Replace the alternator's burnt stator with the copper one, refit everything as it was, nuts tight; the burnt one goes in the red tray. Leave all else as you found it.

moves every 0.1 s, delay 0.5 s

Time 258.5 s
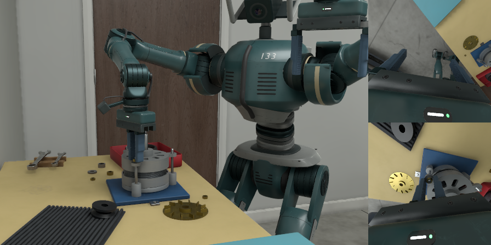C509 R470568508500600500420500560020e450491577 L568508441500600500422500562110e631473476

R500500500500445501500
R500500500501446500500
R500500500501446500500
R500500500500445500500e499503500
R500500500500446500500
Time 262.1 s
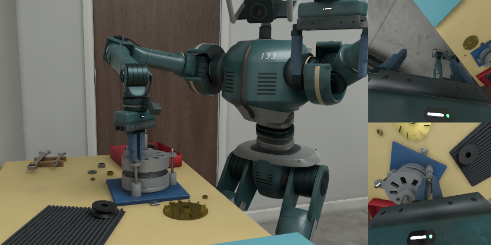C509 R470568507500600500426500433012e449495577 L568508441500600500422500562110e631473476

R500500500500554500500
R500501500500554500500
R500501500500554500500
R500501500500554499500e504491498
R500501500500555499500
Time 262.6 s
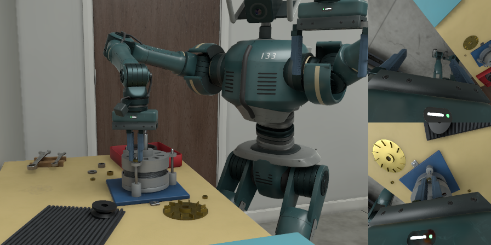C509 R470568507500600500404500527012e450492577 L568508441500600500422500562110e631473476

R500501500500555500500
R500501500500555500500
R500501500500554500500
R500501500499553500500
R500501500499551500500
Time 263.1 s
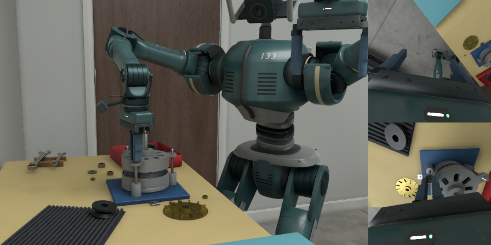C509 R470568507500600500470500595012e452488576 L568508441500600500422500562110e631473476

R500500500500532499500
R500500500500511500500
R500500500500502500500
hold
R500500500500500500510
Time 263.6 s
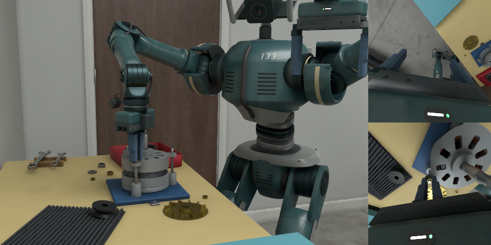C509 R470568507500600500565500576012e454484575 L568508441500600500422500562110e631473476

R500500500500500500508
hold
hold
R500500500500496500500
R500500500500478500500
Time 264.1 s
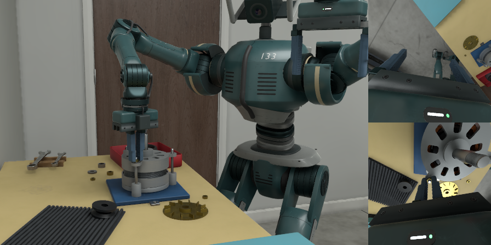C509 R470568507500600500578500562014e454484575 L568508441500600500422500562110e631473476

R500500500500458500500e497505502
R500501500500448500500
R500500500500445500500
R500500500500446501500
R500500500500446501500
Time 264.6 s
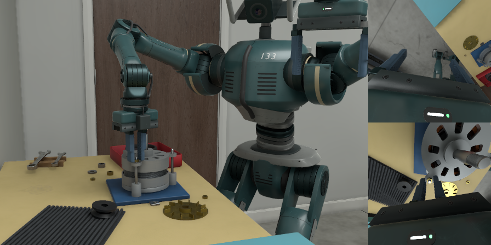C509 R470568507500600500569500573020e453485575 L568508441500600500422500562110e631473476

R500500500500446500500e497506501
R500500500500445500500
R500500500500446500500
R500501500500445501500
R500500500500446500500
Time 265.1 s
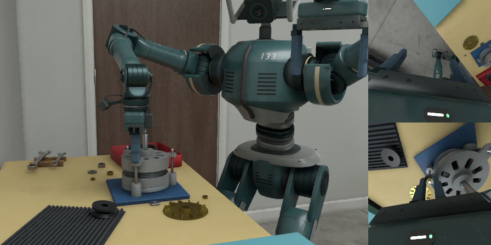C509 R470568508499600500478500598020e451489576 L568508441500600500422500562110e631473476

R500500500500446500500e499504500
R499500500500446501500
R500500500500445501500
R500500500500446500500
R500500500500446500500
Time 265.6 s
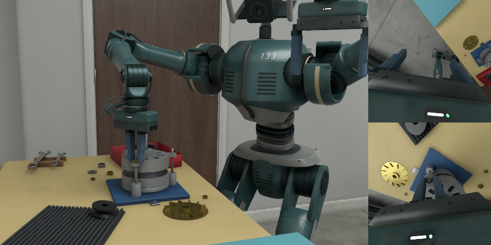C509 R470568508500600500405500533020e449493577 L568508441500600500422500562110e631473476

R500500500501446500500
R500500500501447501500e500502499
R500500499500446501500
R500500500500446500500
R500500501500446500500
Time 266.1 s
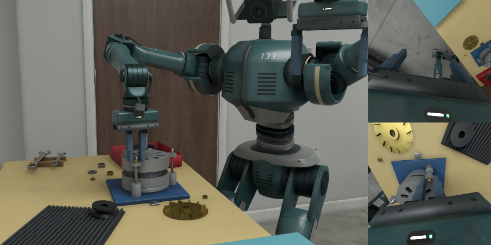C509 R470568508500600500422500437020e448496578 L568508441500600500422500562110e631473476

R500500500500445500500
R500500500500445500500e500502499
R500500500501445500500
R500500500500446501500
R500501500500450501500
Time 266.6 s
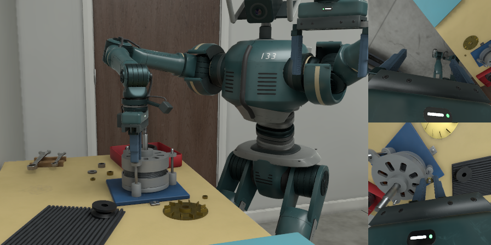C509 R470568508500600500510500401020e448499578 L568508441500600500422500562110e631473476

R500500500500469500500
R500500500500488500500
R500500500
hold
R500500500500500500480
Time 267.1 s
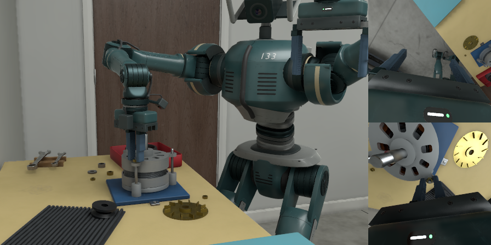C509 R470568508500600500589500454020e447501578 L568508441500600500422500562110e631473476

hold
hold
hold
R500500500500504500500
R500500500500522500500
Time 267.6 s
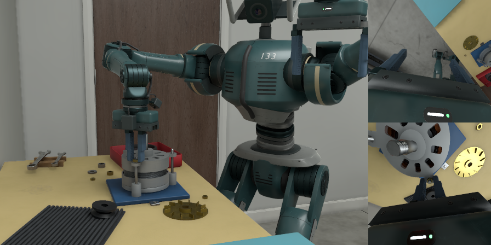C509 R470568508500600500593500464013e447501578 L568508441500600500422500562110e631473476

R500500500500542500500e501494500
R500500500500553499500
R500500500500554499500
R500500500500554499500
R500500500500554500500e501495500
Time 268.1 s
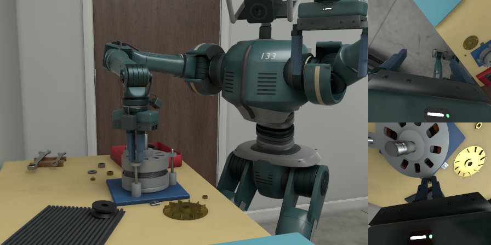C509 R470568508500600500588500452012e447501578 L568508441500600500422500562110e631473476

R500500500500554500500
R500500500500554500500
R500500500499554500500e501493501
R500500500499554500500
R500500500500554500500
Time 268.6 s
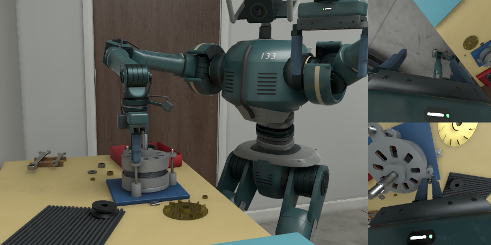C509 R470568507500600500508500400012e448498578 L568508441500600500422500562110e631473476

R500500500500554499500
R500500500500555499500e502493500
R500500500500555500500
R500500500500554500500
R500500500500554500500
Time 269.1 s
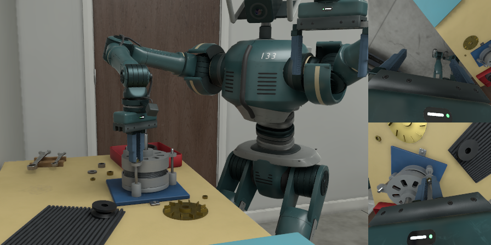C509 R470568507500600500414500448012e449496577 L568508441500600500422500562110e631473476

R500500500500555500500
R500500500500555500500e503492499
R500500500499554500500
R500500500499554500500
R500500500500555499500
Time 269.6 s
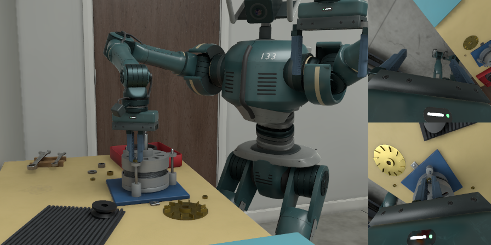C509 R470568507500600500406500535012e450493577 L568508441500600500422500562110e631473476

R500500500500554499500e504491498
R500500500500554499500
R500500500500553500500
R500500500500555500500
R500500500500551500500
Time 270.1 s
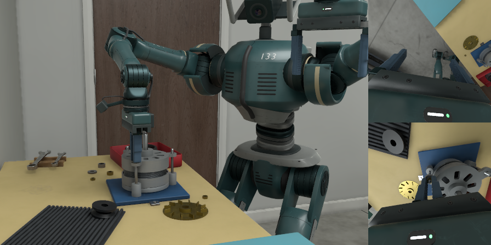C509 R470568507500600500480500598012e451489576 L568508441500600500422500562110e631473476

R500500500500532500500
R500500500500512500500
hold
hold
R500500500500499500511
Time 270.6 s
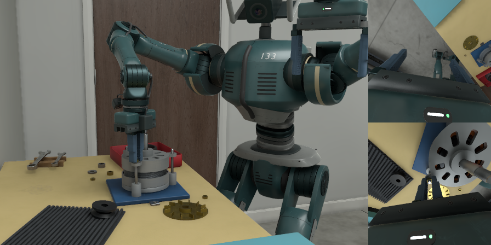C509 R470568507500600500571500570012e453485575 L568508441500600500422500562110e631473476

hold
hold
hold
R500498500
R500490500500497500500
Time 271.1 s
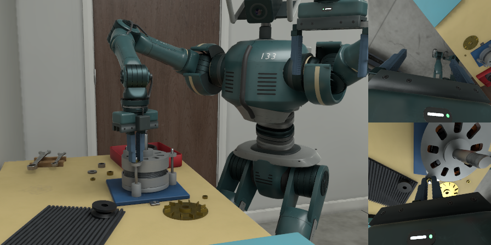C509 R470568507500600501578500563012e454484575 L568508441500600500422500562110e631473476

R501482500499491500500
R507481501500477500500
R514484502500464500500
R522492502500458500500
R528499503500458500500e504498494
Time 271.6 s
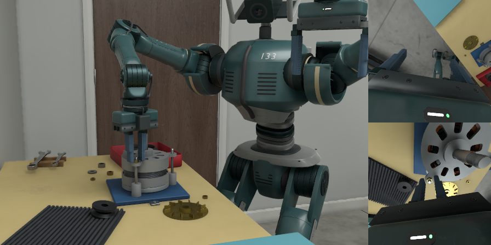C509 R470565507500600500575500566023e454484575 L568508441500600500422500562110e631473476

R532504503500458501500e505500491
R533504503500458501500e505503489
R533504503501457500500e505504489
R532504503501458500500
R533505503500457500500
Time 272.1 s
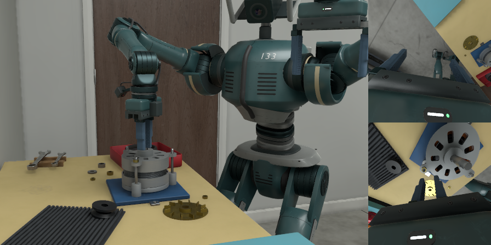C509 R481560509500600500517500599023e454482576 L568507441500600500422500562110e631473476

R532505503500458500500
R530507503500458500500
R527509503500458500500
R524512503500457500500
R520515502500457500500
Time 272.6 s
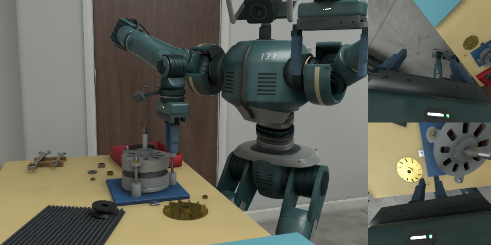C509 R497562510499600500448500585023e457484569 L568508441500600500422500562110e631473476

R516518502501458500500e505512488
R513521501501458500500e505512489
R510524500500457500500
R507526500500459500500
R504525500500464500500
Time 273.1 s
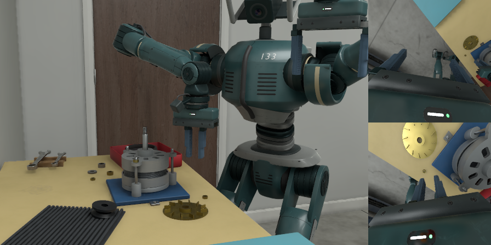C509 R511568512500600500402500522023e460490562 L568508441500600500422500562110e631473476

R502521500500471500500
R500512500500483500500
R499504500
hold
hold
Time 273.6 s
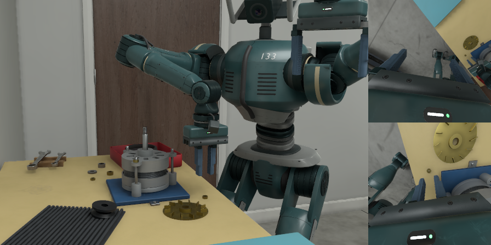C509 R516581512500600500414500450023e462498557 L568508441500600500422500562110e631473476

R500507500
R500514500
R501519500
R501519499
R500517500
R500512500
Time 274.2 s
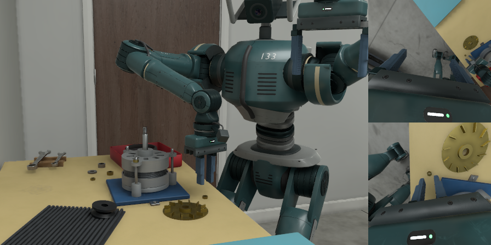C509 R516584512500600500422500437023e462501556 L568508441500600500422500562110e631473476

R500506500
R500502500
hold
hold
R500500500500500500477
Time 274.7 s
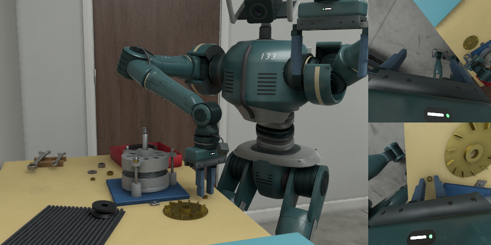C509 R516593512500600500422500437023e463506555 L568508441500600500422500562110e631473476

hold
hold
hold
R500495500500495500500
R500485500500488500500
R500476500500478500500e498484504
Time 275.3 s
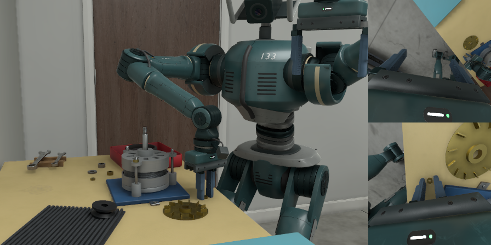C509 R516595512500600500422500437013e463507554 L568508441500600500422500562110e631473476

R500471500500467500500e498481505
R498471502500460500500e496484507
R496472503501457500500e494487509
R495473505501457500500e493487511
R493474506500457500500
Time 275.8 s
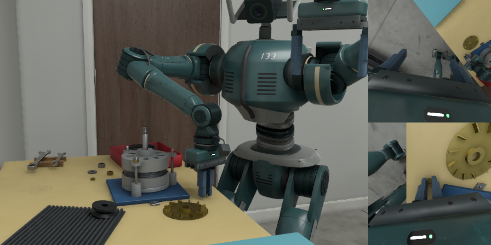C509 R516590512500600500430500428012e463503555 L568508441500600500422500562110e631473476

R490476509500457500500
R488478511501457500500
R486480512500456501500
R484482514500457501500
R482484517501457500500e486494524
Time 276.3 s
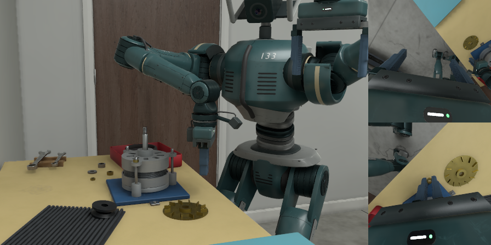C509 R514575513500600500498500400012e460495561 L568508440500600500422500562110e631473476

R480485518501456500500
R479486519500456501500
R479487519500457501500
R480489517501457500500
R482494516501457500500e491501524
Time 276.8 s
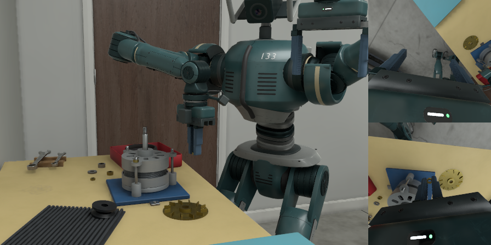C509 R506563521500600500576500435012e453492572 L568508441500600500422500562110e631473476

R487502512500460501500e493505517
R492509507500465501500e495508509
R496510503501476500500
R499506500500489500500
hold
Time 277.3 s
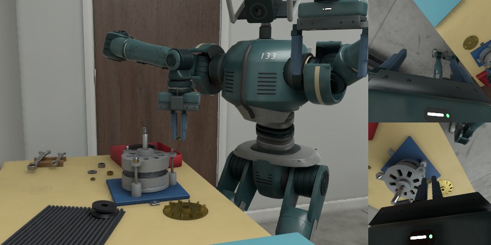C509 R496557530501600500600499501012e446493586 L568508441500600500422500562110e631473476

hold
hold
R500507500
R500513501
R500513501
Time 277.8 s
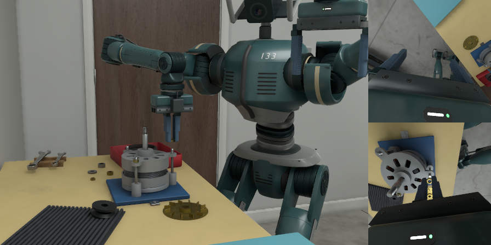C509 R493560532500600500590500544012e444496589 L568508441500600500422500562110e631473476

R500509500
R500507499
R500506500
R500506500
R500506500
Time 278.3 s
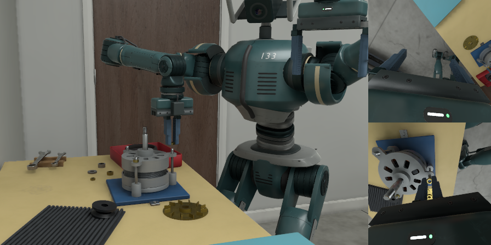C509 R493564533500600500590500544012e444498588 L568508441500600500422500562110e631473476

hold
hold
R500502500500522500500
R500502500500545500500e501497499
R500502500500554500500
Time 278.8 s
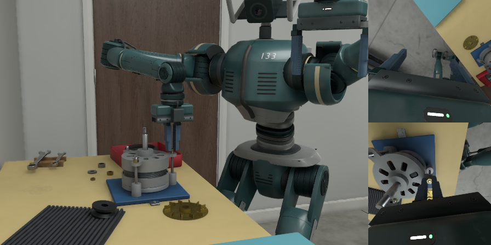C509 R493567532500600500590500544012e444500588 L568508441500600500422500562110e631473476

R500502500500555500500
R500502500500554499500
R500502500500555499500e500496501
R500502500500555500500
R500502500500555500500
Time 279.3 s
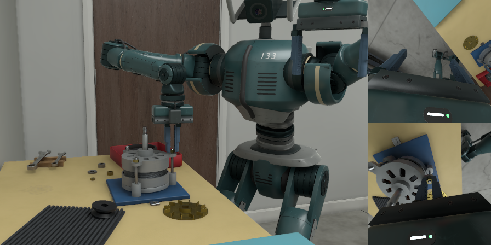C509 R493568532500600500600500504012e444499588 L568508441500600500422500562110e631473476

R499502500499555499500
R499501500499556500500
R499501500500555500500e501497499
R499501500500555500500
R499501500500555500500e500495501
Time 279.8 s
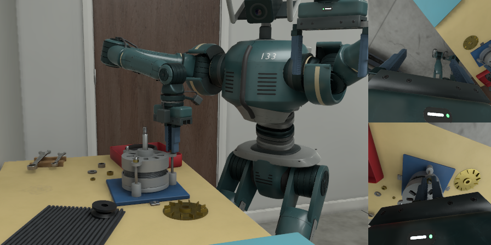C509 R493568532500600500557500418012e444497587 L568508441500600500422500562110e631473476

R499501500500555500500
R499501500499555500500
R500501501499554500500e500497501
R500501501500554499500
R500501501500555499500e501496500
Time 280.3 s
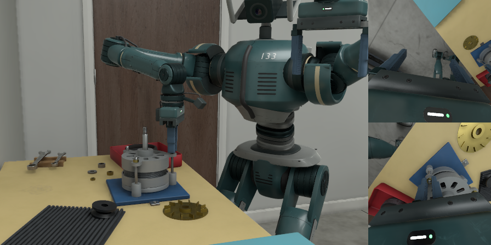C509 R493568532500600500461500408012e445496587 L568508441500600500422500562110e631473476

R500501501500555500500
R500501501500554500500
R500501501500554499500e501497500
R500501501500554499500
R500501501500554500500
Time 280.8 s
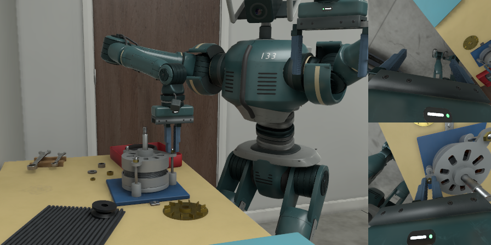C509 R493568532500600500401500485012e445494587 L568508440500600500422500562110e631473476

R500501501500554500500e502495499
R500500501500555499500
R500500501500554499500
R500500500500554500500e502494498
R500500500500550500500
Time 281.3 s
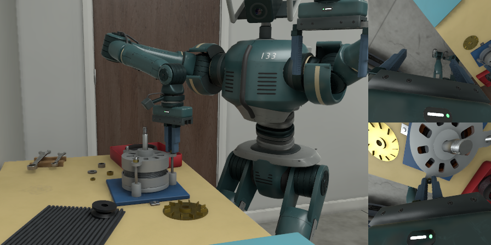C509 R493568532500600500434500575012e445493587 L568508441500600500422500562110e631473476

R500500500500532500500
R500500500500512500500
hold
hold
R500500500500500500510
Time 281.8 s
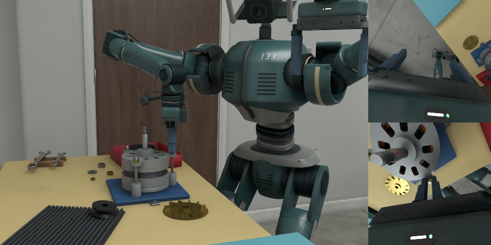C509 R493568532500600500528500596012e446490587 L567507441500600500422500562110e631473476

R500500500500500500508
hold
hold
R500500500500496500500
R500500500500477500500
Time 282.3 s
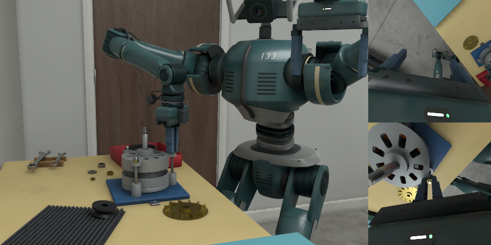C509 R493568532500600500546500589013e446490587 L568508441500600500422500562110e631473476

R500500500500458500500
R500500500500448500500e499503501
R500500500500446500500
R500500500500445500500
R500500500500445500500
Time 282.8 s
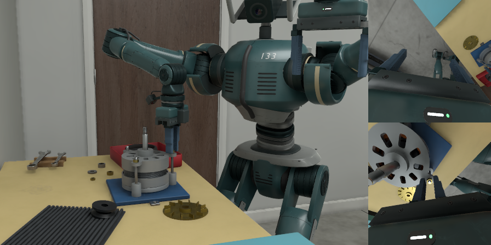C509 R493568532500600500541500591020e446490587 L568508441500600500422500562110e631473476

R500500500500446501500e500502499
R500500500500445501500
R500500500500445500500
R500500500500445500500e499503501
R500500500500446501500
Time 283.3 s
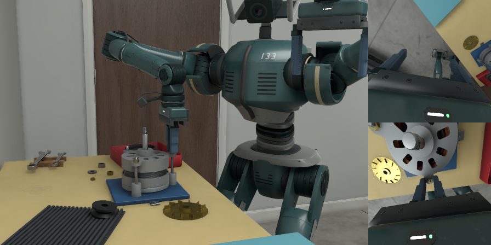C509 R493568532500600500440500580020e445493587 L568508441500600500422500562110e631473476

R500500500500446501500
R500500500501446500500
R500500500501446500500e500503499
R500500500500446500500
R500500500500445500500
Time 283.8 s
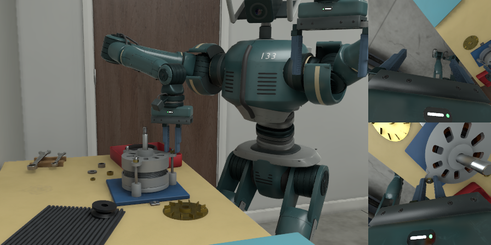C509 R493568532500600500400500502020e445494587 L567507441500600500422500562110e631473476

R500500500500446500500e500501500
R500500500500446500500
R500500500500446501500
R500500500500445501500
R500500500500446500500e500501500
